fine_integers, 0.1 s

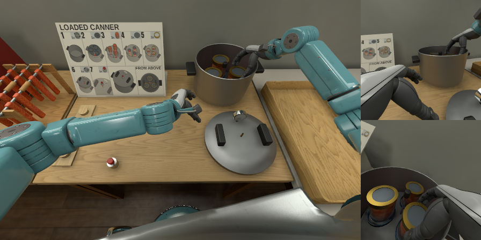R 616 -372 929, 6 34 -94, 99 -11 2, 80, tips 16 -2 124, 24 93 125, 6 94 125. L 477 -139 901, 6 -62 -78, -100 2 -9, 88, tips 16 5 125, 23 -98 126, 7 -99 126. Base. Camera 150 -15 1322, 55 -12 -82, -21 -98 0
61622,-37195,92857,-21575,-19310,-3993,8044,1568,-167,12420,2399,9349,12533,649,9405,12543,47679,-13865,90064,18184,-19124,7245,8824,1550,483,12495,2346,-9833,12556,660,-9850,12567,0,0,0

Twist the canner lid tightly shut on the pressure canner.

60995,-36828,96436,-21868,-19696,-3512,8650,1578,-413,12416,2395,9641,12525,645,9716,12537,47676,-13852,90082,18184,-19124,7248,8848,1620,431,12491,2374,-9902,12548,663,-9830,12567,-6,13,0
